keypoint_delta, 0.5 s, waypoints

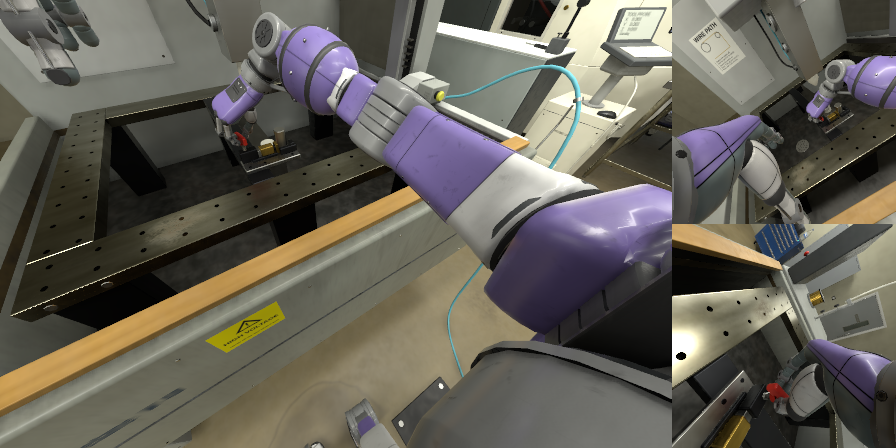R -237 283 520, -28 89 36, -78 0 -62, 9, tips 14 33 124, 24 58 125, 6 57 125, -10 40 65. L -207 43 217, 0 100 0, 53 0 -85, 96, tips 15 12 123, 21 -106 124, 4 -106 125, -13 -107 122. Camera 1367, 0 76 64, 100 0 0

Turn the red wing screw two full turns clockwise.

R461495504571512474577512513t504525490i497490495m499488494r500500494 L500500500
